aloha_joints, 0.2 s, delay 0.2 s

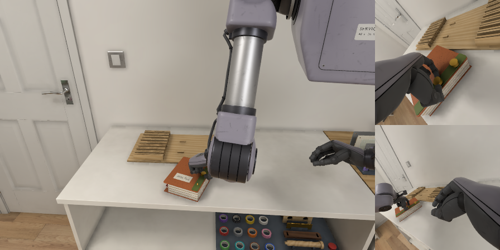R joints -35 -5 117 71 -66 -31, 212 -16 194, -19 83 -52, 92 34 20, 4, tips 15 37 125, 21 57 125, 5 57 125, -12 57 122, -30 58 110. L joints -33 2 92 -42 -50 88, 214 368 50, 0 0 -100, -47 -88 0, 7, tips 16 -30 108, 22 -59 109, 5 -45 62, -12 -43 56, -28 -40 51. Torso joints 753. Base. Camera -559 207 690, 85 24 -46, 26 -97 -2
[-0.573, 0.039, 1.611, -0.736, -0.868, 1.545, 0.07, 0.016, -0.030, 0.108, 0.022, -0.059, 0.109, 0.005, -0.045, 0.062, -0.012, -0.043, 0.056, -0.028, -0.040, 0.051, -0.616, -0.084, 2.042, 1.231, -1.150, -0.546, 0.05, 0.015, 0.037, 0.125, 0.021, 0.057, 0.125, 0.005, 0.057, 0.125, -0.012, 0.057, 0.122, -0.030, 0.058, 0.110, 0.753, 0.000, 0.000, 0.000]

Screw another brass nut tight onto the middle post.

[-0.679, 0.215, 1.672, -0.282, -0.417, 0.709, 0.00, 0.017, -0.038, 0.105, 0.021, -0.051, 0.105, 0.005, -0.045, 0.062, -0.012, -0.043, 0.056, -0.028, -0.040, 0.051, -0.617, -0.084, 2.043, 1.231, -1.149, -0.546, 0.05, 0.015, 0.037, 0.125, 0.021, 0.057, 0.125, 0.005, 0.056, 0.125, -0.012, 0.057, 0.122, -0.031, 0.058, 0.110, 0.753, 0.000, 0.000, 0.000]
